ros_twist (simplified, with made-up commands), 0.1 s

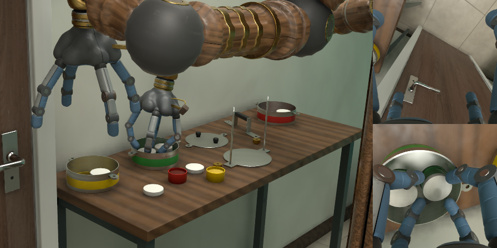R 670 29 53, 4 25 -97, 81 56 18, 56, tips 0 -37 178, 38 0 177, -1 39 177, -38 0 178. L 414 501 322, 0 0 -100, -96 29 0, 195, tips 0 110 179, 110 0 179, 0 -110 179, -110 0 179. Camera -506 1327 711, 59 -74 -32, -77 -63 4

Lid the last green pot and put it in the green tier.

right_twist: {linear: {x: -0.007, y: -0.002, z: 0.051}, angular: {x: 0.00, y: 0.00, z: 0.00}}
right_gripper: {position: 0.068}
right_thumb: {thumb_x: 0.000, thumb_y: -0.030, thumb_z: 0.000}
right_index: {index_x: 0.032, index_y: 0.000, index_z: 0.002}
right_middle: {middle_x: 0.000, middle_y: 0.019, middle_z: 0.003}
right_ring: {ring_x: -0.030, ring_y: 0.000, ring_z: 0.000}
left_twist: {linear: {x: 0.000, y: 0.000, z: 0.000}, angular: {x: 0.00, y: 0.00, z: 0.00}}
left_gripper: {position: 0.195}
left_thumb: {thumb_x: 0.000, thumb_y: 0.000, thumb_z: 0.000}
left_index: {index_x: 0.000, index_y: 0.000, index_z: 0.000}
left_middle: {middle_x: 0.000, middle_y: 0.000, middle_z: 0.000}
left_ring: {ring_x: 0.000, ring_y: 0.000, ring_z: 0.000}
